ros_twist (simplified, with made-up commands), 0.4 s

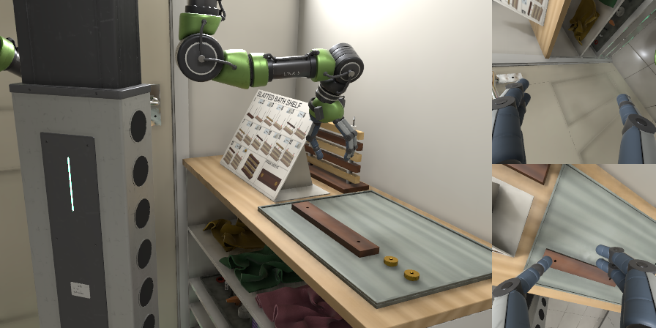R 258 -472 169, 6 -23 -97, -35 -92 20, 66, tips 0 -42 146, 12 40 147, -12 41 147. L 236 193 119, 76 -13 -64, -63 11 -77, 126, tips 0 75 145, 12 -74 147, -12 -74 147. Base. Camera -929 -583 475, 92 27 -28, 29 -96 2

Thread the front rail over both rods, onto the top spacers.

right_twist: {linear: {x: -0.153, y: 0.027, z: -0.153}, angular: {x: 0.12, y: 0.11, z: 1.17}}
right_gripper: {position: 0.066}
right_thumb: {thumb_x: 0.000, thumb_y: 0.000, thumb_z: 0.000}
right_index: {index_x: 0.000, index_y: 0.000, index_z: 0.000}
right_middle: {middle_x: 0.000, middle_y: 0.000, middle_z: 0.000}
left_twist: {linear: {x: 0.000, y: 0.001, z: 0.000}, angular: {x: 0.00, y: 0.00, z: 0.00}}
left_gripper: {position: 0.126}
left_thumb: {thumb_x: 0.000, thumb_y: 0.000, thumb_z: 0.000}
left_index: {index_x: 0.000, index_y: 0.000, index_z: 0.000}
left_middle: {middle_x: 0.000, middle_y: 0.000, middle_z: 0.000}
cmd_vel: {linear: {x: 0.000, y: 0.000}, angular: {z: 0.000}}
